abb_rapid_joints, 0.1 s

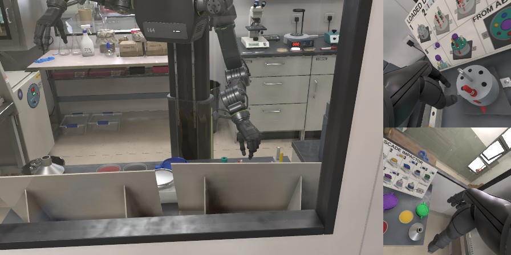R joints 120 55 -109 115 75 -69 64, 531 -204 464, 0 0 -100, 100 0 0, 81, tips 13 -10 103, 18 89 104, 3 90 105, -11 90 102, -24 88 86. L joints -9 13 16 105 -11 -69 43, 412 430 100, 2 4 -100, -62 -78 -4, 11, tips 13 -23 105, 13 -56 106, 5 -38 59, -9 -34 52, -18 -33 47. Torso joints 891. Base. Camera 1489 696 718, -83 -36 -42, -39 92 -3
T_ROB_R: MoveAbsJ [120.0,54.5,-109.4,114.6,75.1,-69.3,63.6], vmax, fine, tool0;
T_ROB_R: g_MoveTo 80.6;
T_ROB_R: Set_thumb [12.5,-10.4,103.3];
T_ROB_R: Set_index [17.8,89.0,104.3];
T_ROB_R: Set_middle [3.3,89.6,105.3];
T_ROB_R: Set_ring [-10.6,89.9,102.2];
T_ROB_R: Set_little [-23.7,87.8,85.8];
T_ROB_L: MoveAbsJ [-8.9,13.4,15.8,104.8,-11.0,-69.5,42.5], vmax, fine, tool0;
T_ROB_L: g_MoveTo 10.9;
T_ROB_L: Set_thumb [13.0,-23.1,104.6];
T_ROB_L: Set_index [12.8,-55.7,105.7];
T_ROB_L: Set_middle [5.4,-37.5,58.6];
T_ROB_L: Set_ring [-8.5,-34.2,52.2];
T_ROB_L: Set_little [-18.1,-33.4,47.2];
Set_torso [890.9];
Set_base [0.0,0.0,0.0];

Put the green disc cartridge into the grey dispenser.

T_ROB_R: MoveAbsJ [119.9,54.4,-109.4,114.5,75.1,-69.2,63.5], vmax, fine, tool0;
T_ROB_L: MoveAbsJ [-14.5,23.6,19.7,102.5,7.7,-60.7,30.1], vmax, fine, tool0;
T_ROB_L: g_MoveTo 10.6;
T_ROB_L: Set_thumb [12.4,-23.2,104.6];
T_ROB_L: Set_index [12.6,-55.3,105.7];
T_ROB_L: Set_middle [5.4,-37.5,60.5];
T_ROB_L: Set_ring [-8.5,-33.7,55.1];
T_ROB_L: Set_little [-17.3,-32.6,49.4];
